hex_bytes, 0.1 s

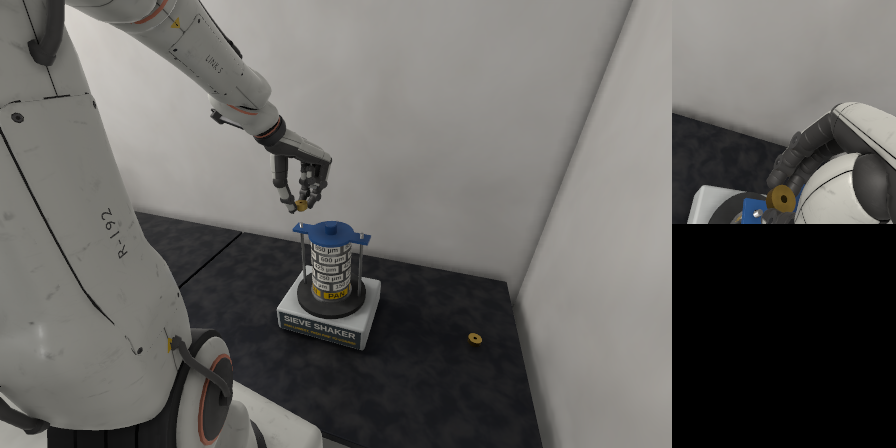R -89 323 667, 0 100 -1, 65 1 76, 22, tips 22 46 176, 33 87 177, 9 90 177, -14 60 80, -31 60 73. Base. Camera 671, 0 50 87, 100 0 0

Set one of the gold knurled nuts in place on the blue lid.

8027F7873800800800F33800800800800800800800800800800800800800800800800800800
